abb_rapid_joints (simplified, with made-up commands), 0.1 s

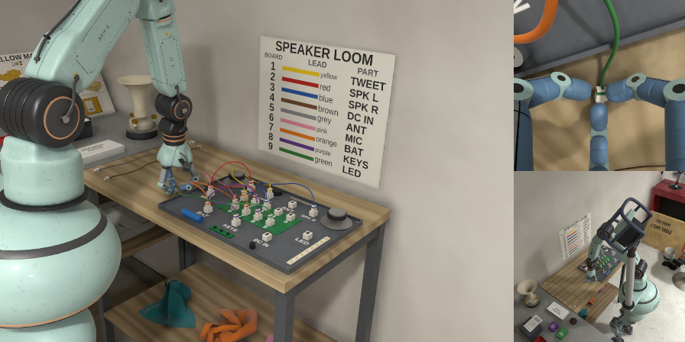R joints -12 37 125 16 10 -135, 375 103 6, 3 8 -100, -66 75 4, 17, tips 0 -17 132, 13 8 131, -15 8 133. Torso joints 306. Base. Camera -412 -900 603, 69 61 -39, 67 -74 2
MoveAbsJ [-12.2,36.7,125.4,15.6,10.1,-134.5], v10, fine, tool0;
g_MoveTo 16.8;
Set_thumb [0.0,-17.3,132.4];
Set_index [13.1,7.9,131.4];
Set_middle [-14.7,7.8,132.7];
Set_torso [305.8];
Set_base [0.0,0.0,0.0];

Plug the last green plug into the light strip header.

MoveAbsJ [-12.2,36.8,125.4,15.7,10.0,-134.7], v10, fine, tool0;
g_MoveTo 20.5;
Set_thumb [0.0,-17.7,132.7];
Set_index [17.0,9.8,132.8];
Set_middle [-15.5,8.3,133.1];
Set_base [0.0,0.1,0.0];
